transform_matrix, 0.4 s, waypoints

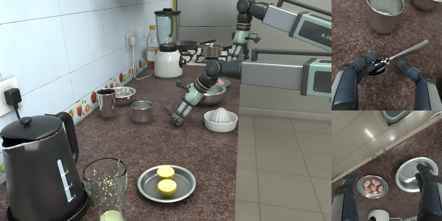R 505 -402 1075, 4 -2 -100, 45 89 0, 126, tips 0 -75 146, 12 74 147, -12 74 147. L 721 -96 941, 60 -11 -79, 4 -98 17, 46, tips 0 32 146, 12 -31 147, -12 -33 147. Camera 507 864 1382, 24 -89 -40, -97 -25 -2
right matrix: -0.890 0.455 0.040 0.505 0.454 0.891 -0.022 -0.402 -0.045 -0.001 -0.999 1.075; gripper: 0.126; thumb: 0.000 -0.075 0.146; index: 0.012 0.074 0.147; middle: -0.012 0.074 0.147
left matrix: 0.801 0.040 0.597 0.721 0.132 -0.985 -0.111 -0.096 0.584 0.168 -0.794 0.941; gripper: 0.046; thumb: 0.000 0.032 0.146; index: 0.012 -0.031 0.147; middle: -0.012 -0.033 0.147

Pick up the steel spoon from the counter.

right matrix: -0.890 0.455 0.040 0.506 0.454 0.891 -0.022 -0.402 -0.045 -0.002 -0.999 1.075
left matrix: 0.840 0.042 0.541 0.686 0.129 -0.984 -0.123 -0.054 0.527 0.173 -0.832 0.938; gripper: 0.050; index: 0.012 -0.030 0.147; middle: -0.012 -0.040 0.148
